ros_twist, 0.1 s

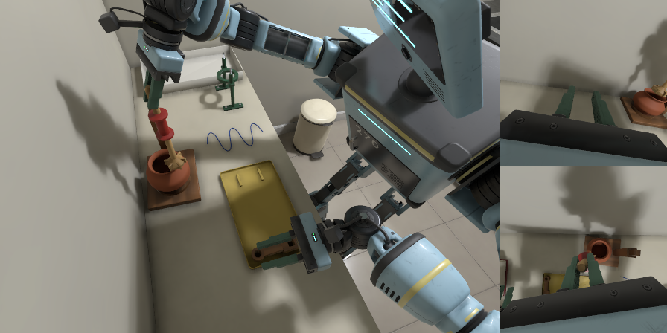R 642 -264 402, 43 4 -90, 5 -100 -1, 15. L 563 97 229, 94 -28 -20, -29 -96 0, 32. Base. Camera 678 206 765, -30 -49 -82, -87 49 3

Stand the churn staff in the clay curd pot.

right_twist: {linear: {x: 0.080, y: -0.143, z: -0.039}, angular: {x: -0.02, y: 0.05, z: -0.72}}
right_gripper: {position: 0.000}
left_twist: {linear: {x: 0.000, y: 0.000, z: 0.000}, angular: {x: 0.00, y: 0.00, z: 0.00}}
left_gripper: {position: 0.032}
cmd_vel: {linear: {x: 0.000, y: 0.000}, angular: {z: 0.00}}
